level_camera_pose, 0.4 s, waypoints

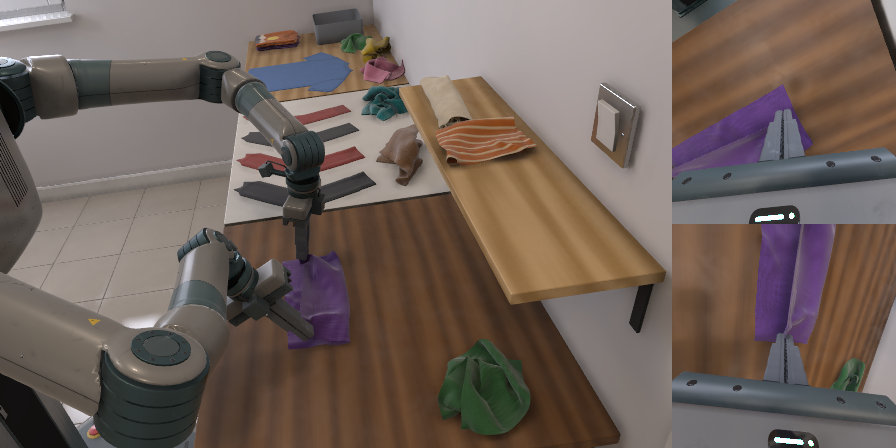R -140 732 729, 49 86 14, 86 -50 8, 2. L -158 734 974, -15 99 4, 24 0 97, 2. Base. Camera 1528, -6 56 82, 99 11 0
R465683432549586514586450508002 L460683493485599504524500597002 B500500500

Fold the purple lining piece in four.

R458686432556582514582443508000 L454686493484599504524500597005
